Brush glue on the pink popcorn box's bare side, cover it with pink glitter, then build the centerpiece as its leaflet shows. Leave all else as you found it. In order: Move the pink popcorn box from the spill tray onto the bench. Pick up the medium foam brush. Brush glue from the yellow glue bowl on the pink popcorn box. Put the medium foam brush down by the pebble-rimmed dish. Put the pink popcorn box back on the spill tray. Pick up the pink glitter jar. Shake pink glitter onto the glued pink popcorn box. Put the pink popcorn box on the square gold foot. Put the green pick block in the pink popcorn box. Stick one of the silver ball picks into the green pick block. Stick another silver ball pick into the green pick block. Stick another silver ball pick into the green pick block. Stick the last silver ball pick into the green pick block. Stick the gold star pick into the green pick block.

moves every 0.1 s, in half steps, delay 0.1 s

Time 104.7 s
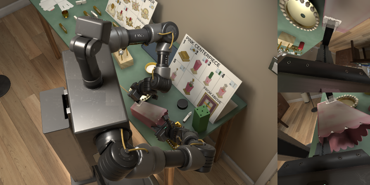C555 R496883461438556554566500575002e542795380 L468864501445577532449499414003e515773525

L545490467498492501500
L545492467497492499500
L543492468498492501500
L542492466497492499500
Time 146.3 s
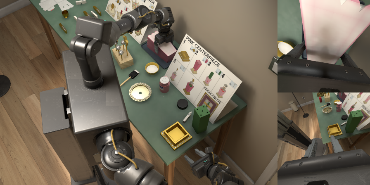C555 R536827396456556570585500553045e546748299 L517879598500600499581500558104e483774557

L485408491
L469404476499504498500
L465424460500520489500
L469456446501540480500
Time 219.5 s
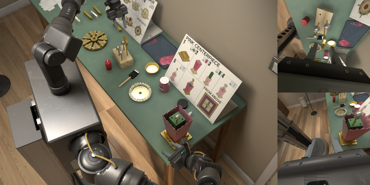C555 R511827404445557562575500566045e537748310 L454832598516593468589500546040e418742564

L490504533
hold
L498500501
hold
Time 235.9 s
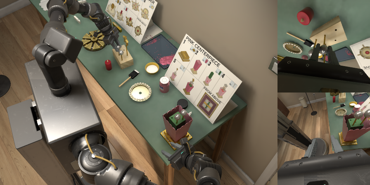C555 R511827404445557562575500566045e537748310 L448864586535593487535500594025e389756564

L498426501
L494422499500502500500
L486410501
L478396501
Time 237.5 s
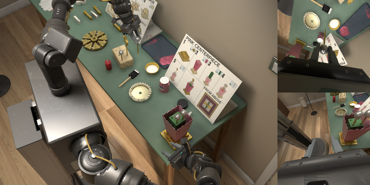C555 R511827404445557562575500566045e537748310 L485815549530594481555500584025e404741566

L579486403500512500500e596492491
L574486399499512498500e593492487
L567486397499512498500e592492483
L561486392500514500500e595494476
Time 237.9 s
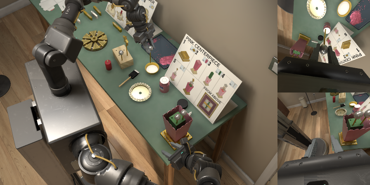C555 R512826404445557562575500566045e537748310 L500812529528593478562500579025e424740563

L554488389500512500500e593494470
L550488387500512500500
L545486384499514498500
L537490380499514498500
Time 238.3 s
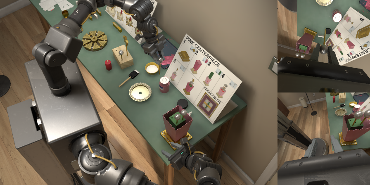C555 R512827404445557562575500566045e537748310 L511809506526593476569500573025e443739556

L530490380499514498500
L525490376498514501500e586492445
L523492378498514501500e585490436
L527496380499514498500e581492431
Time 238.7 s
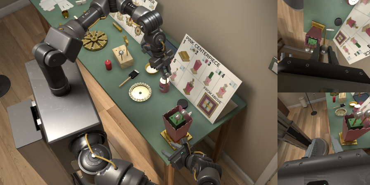C555 R511827404445557562575500566045e537748310 L517808481523593473575500566025e460738545

L536500385499514498500
L544506399499514498500
L541510419499512498500
L534508442499508498500
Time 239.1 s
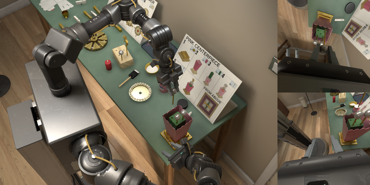C555 R512827404445556562575500566045e537748310 L525809460521593470581500558025e475738530

L518504471
L506500491
hold
L498500501
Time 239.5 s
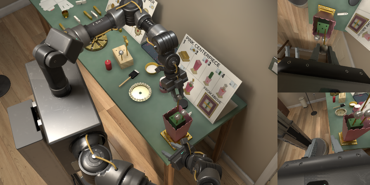C555 R511827404445557562575500566045e537748310 L527809456521593470582500557025e478739526

hold
L503512500
L507534502
L507548502
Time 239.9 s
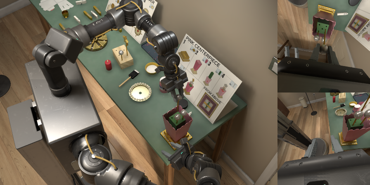C555 R512827404445556562575500566045e537748310 L528812456521593470582500557025e478741526

L504548502
L501548502
L500558500
L499564498
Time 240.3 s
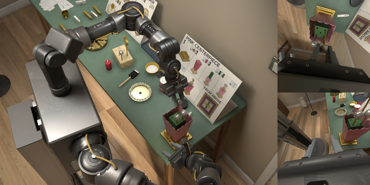C555 R511827404445557562575500566045e537748310 L528823456521593469582500557025e478749525

L500560500e500536493
L500544500e499522496
hold
L498504501
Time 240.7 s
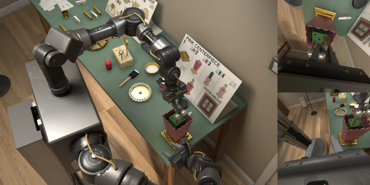C555 R512827404445556562575500566045e537748310 L529832456521593470582500557025e478754525

hold
hold
hold
hold
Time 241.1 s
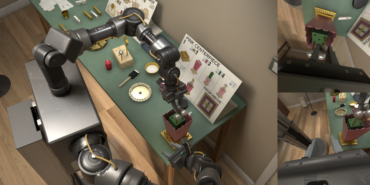C555 R511827404445556562575500566045e537748310 L528832456521593470582500557025e478754525

hold
L500500500500500500515
hold
hold
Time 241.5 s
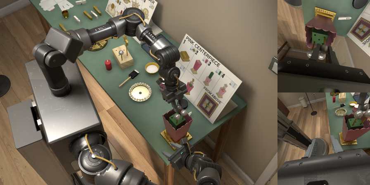C555 R511827404445556562575500566045e537748310 L528832456521593469582500557039e478754525

hold
hold
hold
L500468500
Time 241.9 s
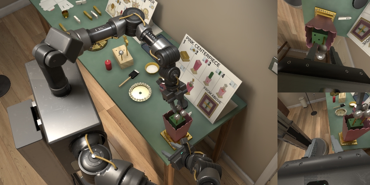C555 R512827404445556562575500566045e537748310 L528832456521593470582500557040e478754525

L496436505
L480422527501492502500
L461432554502482506500
L449460586502470509500
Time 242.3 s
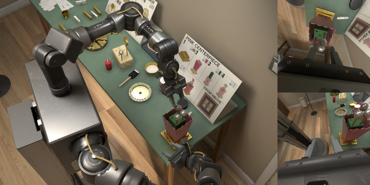C555 R512827404445556562575500566045e537748310 L525819461522593471579501562040e475745530

L446490608503464510500
L453506623504462512500e432488569
L462510629503460510500
L468510627503462510500
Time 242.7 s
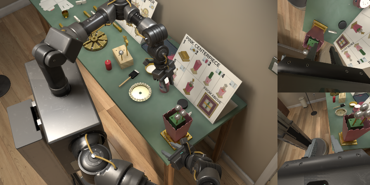C555 R511827404445557562575500566045e537748310 L516818482522595478563504578040e465744541

L465512626502462509500
L461510622503464508500
L454510622504466505500e422496546
L449512621504466505500e417496543
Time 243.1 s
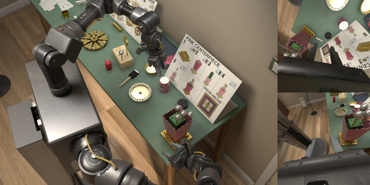C555 R512827404445556562575500566045e537748310 L509820507521597485540505592040e449744553

L442512616504466505500e416498538
L435512614504466505500e411500535
L429514609502468503500e406502531
L424512605502468503500e402498526
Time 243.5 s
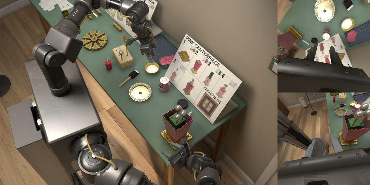C555 R512827404445556562575500566045e537748310 L495823534521597493514504599040e426743562

L417516600504468502500
L414516595504468502500
L409516589503468500500
L403516583503466500500
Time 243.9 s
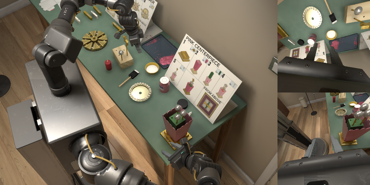C555 R511826404445556562575500566045e537748310 L477826553521598499491503600040e406744566

L399518579503464500500
L397520570503464500500
L400520560504464499500
L415516547504472499500
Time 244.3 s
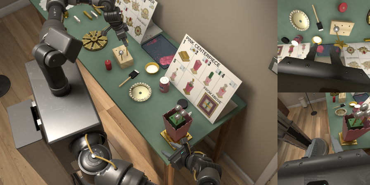C555 R511826404445556562575500566045e537748310 L457830568520598507466501594040e385744564

L440510533502480499500
L466506518500488500500
hold
hold
